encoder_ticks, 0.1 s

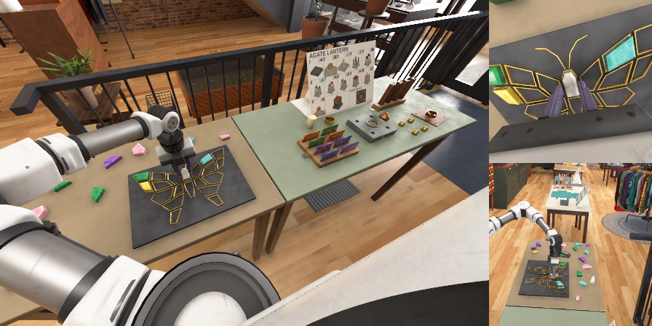R joints -54 107 102 110 78 74 -54, 708 5 46, 0 1 -100, 2 -100 -1, 30. Torso joints 628. Base. Camera 241 -31 575, 59 -26 -76, -40 -92 0
1433,3260,3204,3304,2937,2890,1431,30,628,0,0,2048

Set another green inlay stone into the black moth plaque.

1440,3267,3201,3279,2922,2897,1389,53,628,0,0,2048
